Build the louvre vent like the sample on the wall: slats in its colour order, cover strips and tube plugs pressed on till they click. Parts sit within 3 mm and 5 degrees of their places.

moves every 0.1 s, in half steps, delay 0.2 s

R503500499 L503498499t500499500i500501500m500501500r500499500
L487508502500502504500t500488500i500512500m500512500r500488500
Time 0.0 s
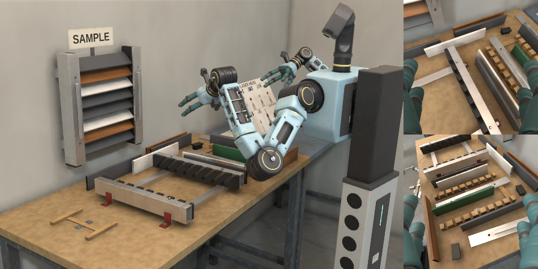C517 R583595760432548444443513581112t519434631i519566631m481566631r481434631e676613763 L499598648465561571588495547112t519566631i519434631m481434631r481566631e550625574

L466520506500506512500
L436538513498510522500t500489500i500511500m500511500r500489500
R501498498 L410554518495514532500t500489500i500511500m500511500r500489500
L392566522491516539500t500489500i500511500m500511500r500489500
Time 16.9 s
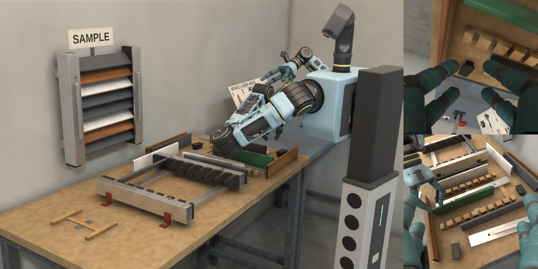C517 R583595760432548444443513581112t519434631i519566631m481566631r481434631e676613763 L578641705524590535407512535025t519521631i519480631m481479631r481521631e525624630

L578502502494538522500
L557502502497528517500
L535500500
L517500499500508504500
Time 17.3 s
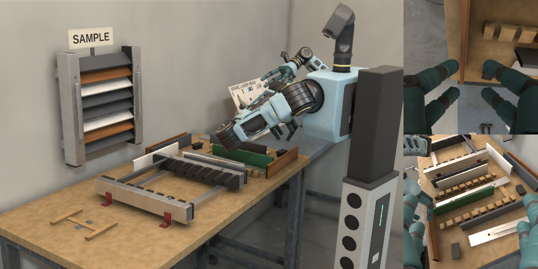C517 R584595760432548444443513581112t519434631i519566631m481566631r481434631e677613763 L591642706519594528415501553025t519521631i519480631m481479631r481521631e529623645

hold
hold
hold
hold
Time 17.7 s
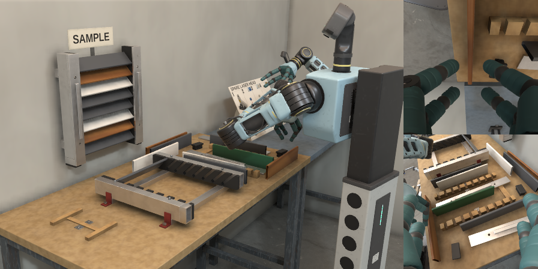C517 R584595760432548444443513581112t519434631i519566631m481566631r481434631e677613763 L593642706518595527417500556025t519521631i519480631m481479631r481521631e530623648

hold
L498500496
hold
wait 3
L503518502
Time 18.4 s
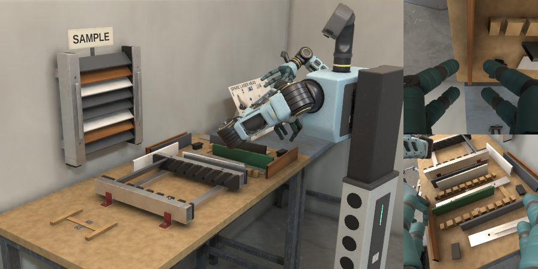C517 R584595760432548444443513581112t519434631i519566631m481566631r481434631e677614763 L593642706518595527417500556025t519521631i519480631m481479631r481521631e530623647

L508538507
L511560513
L514570515
L512572514
L509566508
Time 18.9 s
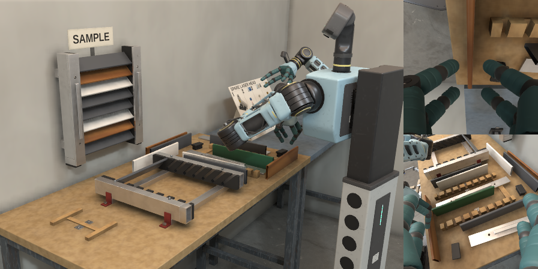C517 R584595760432548444443513581112t519434631i519566631m481566631r481434631e677613763 L594648708518595527417500556025t519521631i519480631m481479631r481521631e531625646

L505558503e511522481
L502548501500500500500
L501542498
L499534497
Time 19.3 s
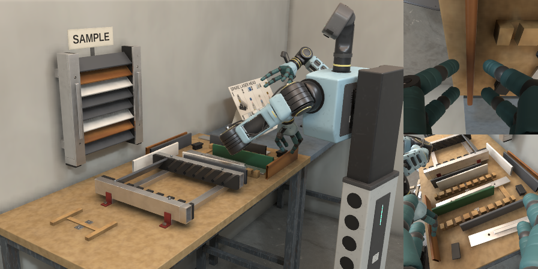C517 R584595760432548444443513581112t519434631i519566631m481566631r481434631e677613763 L595658710518595527417500556025t519521631i519480631m481479631r481521631e533629644

L499524497
hold
hold
Lt500495500i500505500m500505500r500496501
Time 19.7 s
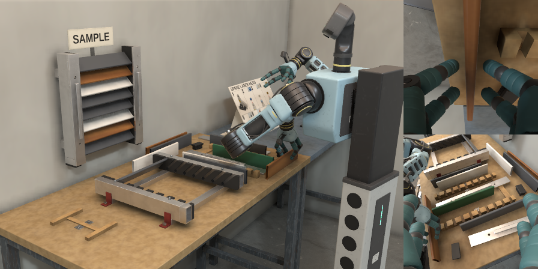C517 R584595760432548444443513581112t519434631i519566631m481566631r481434631e677613763 L595664710518595526417500556025t519521631i519480631m481479631r481521631e533630642

hold
Lt500495500i500505500m500505500r500496500
Lt500495500i500505500m500505500r500495500
Lt500495500i500505500m500505500r500494500
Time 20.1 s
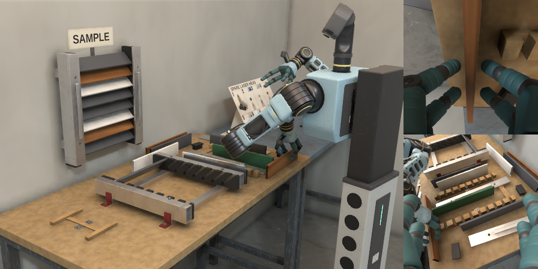C517 R584595760432548444443513581112t519434631i519566631m481566631r481434631e677614763 L595664710518595526417500556018t519517631i519483631m481483631r481518631e533630642

Lt500495500i500505500m500505500
Lt500495500i500505500m500505500r500495500
Lt500499500i500501500m500505500r500495500
Lt500499500i500502500m500501500r500499500
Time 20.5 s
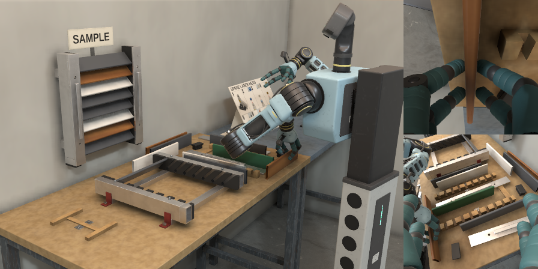C517 R584595760432548444443513581112t519434631i519566631m481566631r481434631e677614763 L595664710518595526417500556008t519512631i519488631m481488631r481513631e533630642

Lt500492496i500514494m500512494r500488494
Lt500484492i500525487m500523487r500477487
Lt500479488i500532480m500531481r500469481
Lt500480489r500471482
Li500530481m500529482
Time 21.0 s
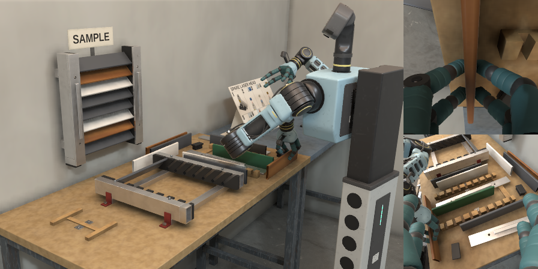C517 R584595760432548444443513581112t519434631i519566631m481566631r481434631e677614763 L595664710518595526417500556004t519510630i519490631m481490631r481510631e533630642

hold
Lt500481490
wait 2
L499470497
L499438497
L501398498
L499376497501500498500
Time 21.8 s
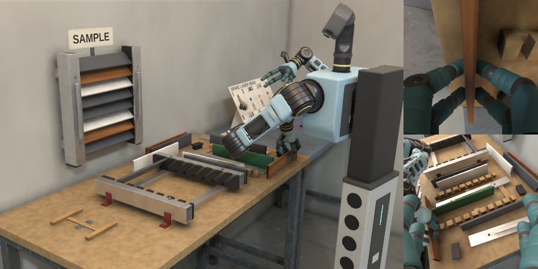C517 R584595760432548444443513581112t519434631i519566631m481566631r481434631e677614763 L595662710518595527417500556004t519509630i519490631m481490631r481510631e533629643

L489374503500490496500
L476388509503480490500e478450529
L465418516504468486500e474460508
L454448522506460482500
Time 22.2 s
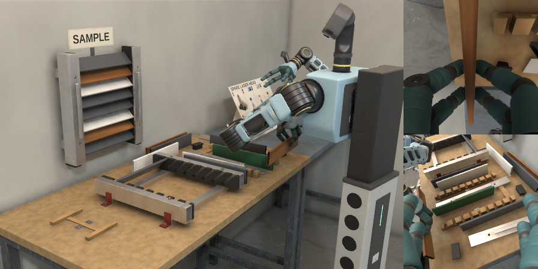C517 R584595760432548444443513581112t519434631i519566631m481566631r481434631e677613763 L594644710519594528416501554004t519509630i519490631m481490631r481510631e531623650

L451470524507454481500
L447480527507452481500
L446484524507452481500
L445488523507452481500
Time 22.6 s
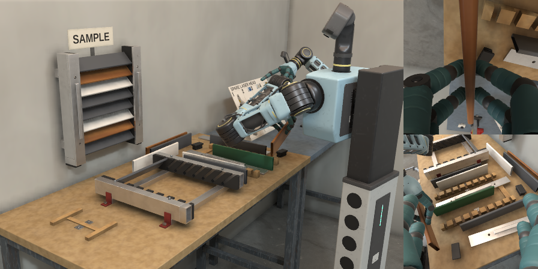C517 R584595760432548444443513581112t519434631i519566631m481566631r481434631e677613763 L587636714521592534407508535004t519509630i519490631m481490631r481510631e528621647

L442488519507452481500
L437490516506450482500
L433490511506450482500
L430492507506450482500
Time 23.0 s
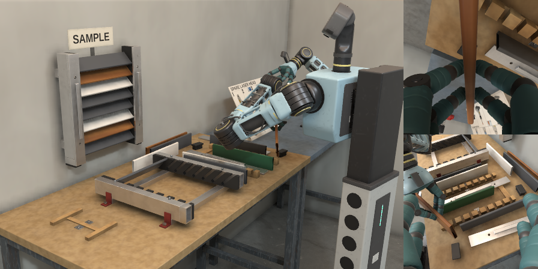C517 R584595760432548444443513581112t519434631i519566631m481566631r481434631e677613763 L579634718520588543402518510004t519509630i519490631m481490631r481510631e526622641

L428494504506450482500
L426494500506450482500
L421496495505450484500
L418496493505450484500
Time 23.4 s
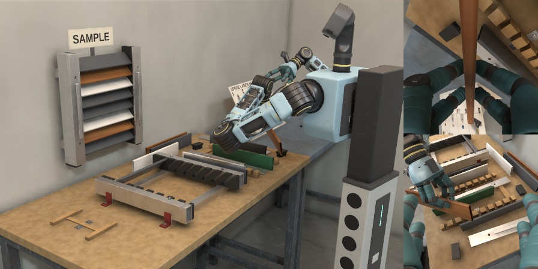C517 R584595760432548444443513581112t519434631i519566631m481566631r481434631e677613763 L568632720516585550405527484004t519509630i519490631m481490631r481510631e525623634

L414496488505450484500
L414498484505450484500
L413498478505450487500e505512449
L411498473505450487500e508512451
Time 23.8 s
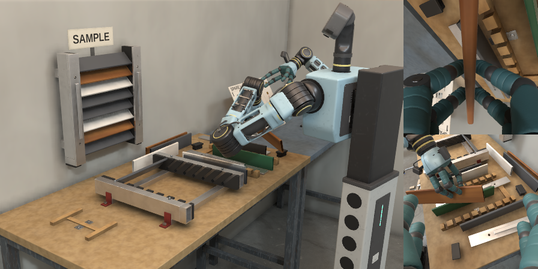C517 R583595760432548444443513581112t519434631i519566631m481566631r481434631e677613763 L554632720509582556416536460004t519509630i519490631m481490631r481510631e524623626

L410498467505450487500
L410498463504450486500
L409498457503448488500
L408498452504448489500i500531480m500530481
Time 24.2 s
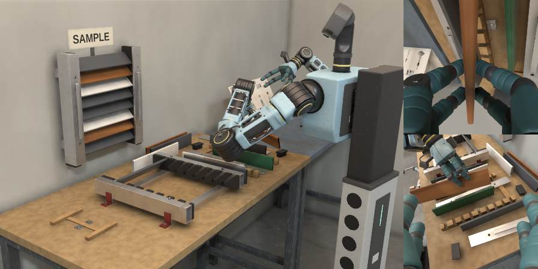C517 R583595760432548444443513581112t519434631i519566631m481566631r481434631e677613763 L540632716500580560432544441004t519509630i519490631m481490631r481510631e525625617

L408498447504448489500
L408498443503448490500
L409496439505448491500
L407496433505448491500
